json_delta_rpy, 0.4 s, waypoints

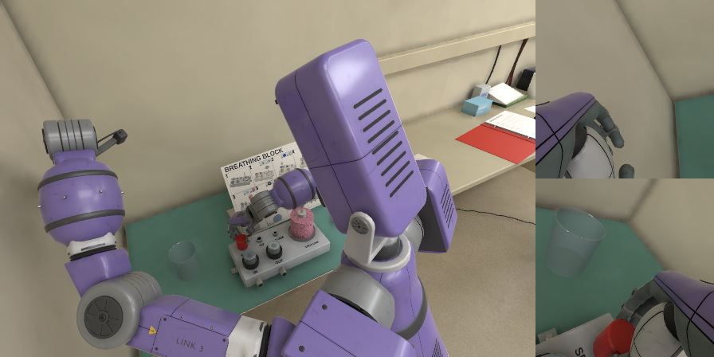R 480 -146 100, -1 0 -100, 100 5 -1, 35, tips 16 22 124, 24 73 125, 6 72 125, -10 43 56. L 598 175 485, 0 0 -100, -100 1 0, 12, tips 17 -28 106, 17 -66 108, 6 -43 74, -10 -41 66. Base. Camera -41 357 910, 48 -63 -61, -82 -56 -7

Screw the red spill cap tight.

{"right": {"position": {"x": -0.4, "y": 1.2, "z": 0.0}, "rotation": {"roll": -0.1, "pitch": -0.2, "yaw": -44.6}, "grip": 0.21, "thumb": {"thumb_x": 0.5, "thumb_y": 8.3, "thumb_z": -1.5}, "index": {"index_x": -0.7, "index_y": -6.6, "index_z": -1.3}, "middle": {"middle_x": -0.1, "middle_y": -4.4, "middle_z": -1.3}, "ring": {"ring_x": 0.0, "ring_y": 0.1, "ring_z": -0.1}}, "left": {"position": {"x": -0.1, "y": -0.1, "z": 0.3}, "rotation": {"roll": 0.0, "pitch": -0.1, "yaw": 0.0}, "thumb": {"thumb_x": -0.3, "thumb_y": 0.5, "thumb_z": 0.4}, "index": {"index_x": 0.5, "index_y": 0.6, "index_z": -0.1}, "middle": {"middle_x": 0.0, "middle_y": -0.1, "middle_z": 0.2}, "ring": {"ring_x": 0.0, "ring_y": 0.1, "ring_z": -0.5}}, "base": {"forward": 0.1, "left": -0.1, "turn_left": 0.0}}
